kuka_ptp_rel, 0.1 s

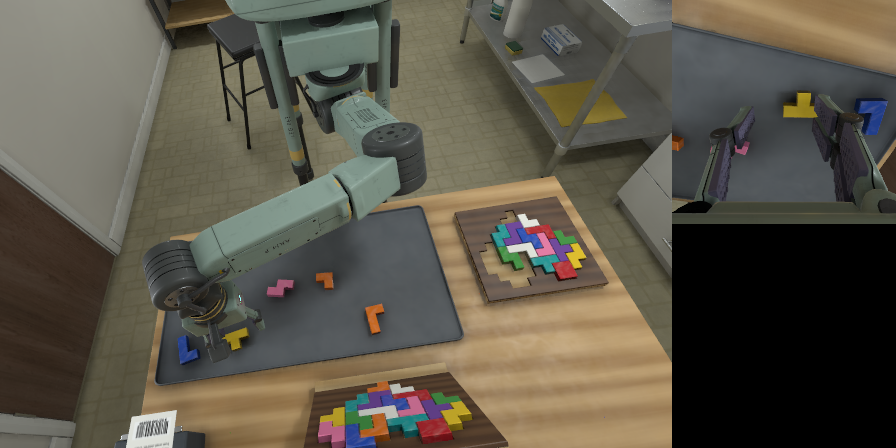R joints -15 112 90 84 67 93 -80, 712 -268 67, -1 1 -100, 18 -98 -1, 64. Torso joints 588. Base. Camera 942 -56 704, -56 0 -83, 14 98 -10

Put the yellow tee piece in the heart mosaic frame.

PTP_REL {A1 0.90, A2 -0.32, A3 0.49, A4 -0.59, A5 0.28, A6 -0.26, A7 -0.17}
